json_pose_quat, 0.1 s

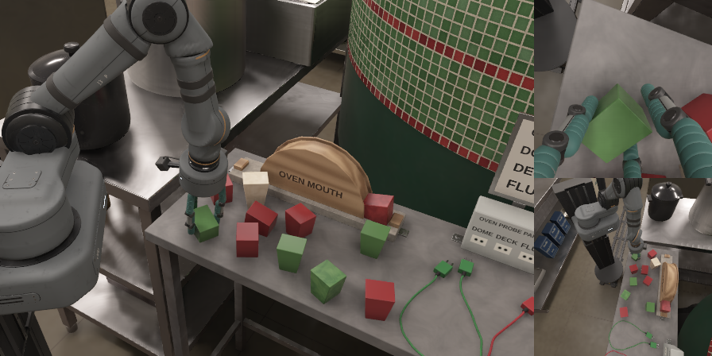R 337 235 32, -7 20 -98, -35 91 21, 58. Base. Camera 319 -624 819, 16 77 -62, 98 -17 3
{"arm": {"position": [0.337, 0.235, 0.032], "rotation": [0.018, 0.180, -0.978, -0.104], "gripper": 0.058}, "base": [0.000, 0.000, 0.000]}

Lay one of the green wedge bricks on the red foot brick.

{"arm": {"position": [0.337, 0.235, 0.034], "rotation": [0.017, 0.180, -0.978, -0.104], "gripper": 0.045}}
